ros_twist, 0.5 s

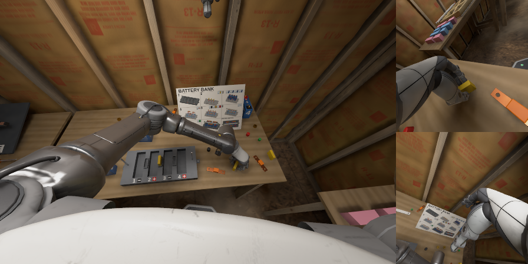R 561 27 676, 0 0 -100, 100 0 0, 104, tips 9 -10 133, 25 112 135, 7 113 135, -11 113 131. L 419 -184 36, 0 0 -100, 45 89 0, 25, tips 15 -30 134, 26 -71 136, 7 -71 135, -11 -43 71. Base. Head 5 55. Camera 129 6 760, 57 5 -82, 9 -100 0

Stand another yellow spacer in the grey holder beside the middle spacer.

right_twist: {linear: {x: 0.000, y: 0.000, z: 0.000}, angular: {x: 0.00, y: 0.00, z: 0.00}}
right_gripper: {position: 0.104}
right_thumb: {thumb_x: 0.000, thumb_y: 0.000, thumb_z: 0.000}
right_index: {index_x: 0.000, index_y: 0.000, index_z: 0.000}
right_middle: {middle_x: 0.000, middle_y: 0.000, middle_z: 0.000}
right_ring: {ring_x: 0.000, ring_y: 0.000, ring_z: 0.000}
left_twist: {linear: {x: 0.000, y: 0.000, z: -0.004}, angular: {x: 0.00, y: 0.00, z: 0.00}}
left_gripper: {position: 0.000}
left_thumb: {thumb_x: 0.002, thumb_y: -0.013, thumb_z: 0.001}
left_index: {index_x: 0.000, index_y: 0.018, index_z: 0.000}
left_middle: {middle_x: 0.000, middle_y: 0.017, middle_z: 0.001}
left_ring: {ring_x: 0.000, ring_y: 0.000, ring_z: 0.000}
cmd_vel: {linear: {x: 0.000, y: 0.000}, angular: {z: 0.000}}
head: {pan: 0.00, tilt: 0.00}
